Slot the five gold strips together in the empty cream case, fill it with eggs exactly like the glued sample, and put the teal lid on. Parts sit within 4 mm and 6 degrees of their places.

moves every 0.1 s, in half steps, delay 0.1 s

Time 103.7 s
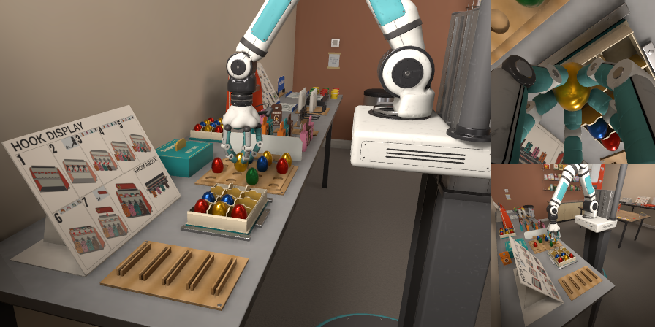C519 R496584513500600501471501404029t500479646i519494646m513517646r486519646l477493646e557440500

R509500386
R509502394
R509510406
R508526426
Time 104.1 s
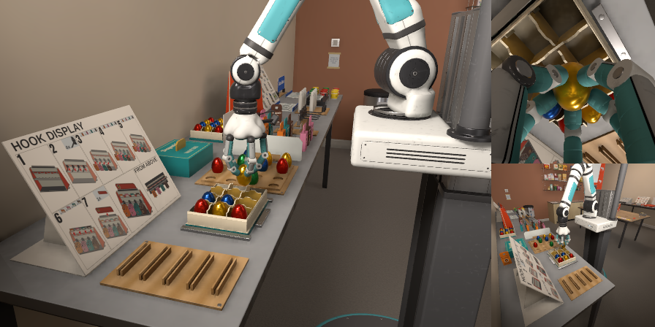C519 R498584488500600501471501404029t500479646i519494646m513518646r486519646l477493646e558439490

R506538446
R503544472l512503494
R500542492
R502534500
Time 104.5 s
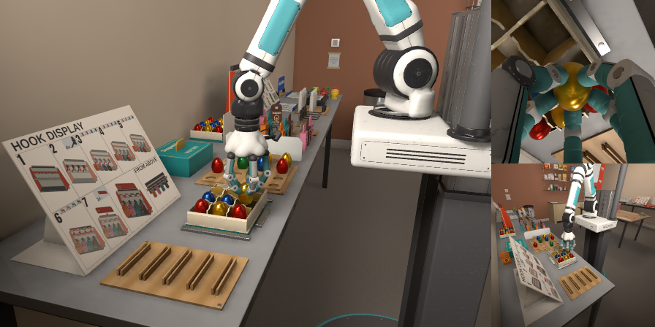C519 R499593478500600501471501404029t500479646i519494646m513517646r486519646l478493646e552442485

R502524502
hold
hold
R502498500
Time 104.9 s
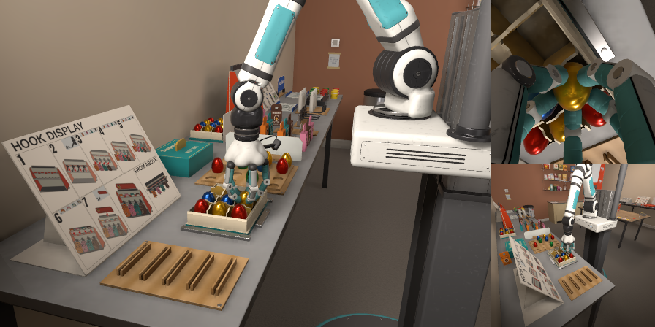C519 R499597478500600500471500404029t500479646i519494646m513517646r486519646l478493646e547445484

hold
Rt500497499i502499500m501502500r499502500l498499500
hold
R504498502t500497500i502499500m501502500r499502500l498499500
Rt500496500i502500500m501502500r499502500l498499500
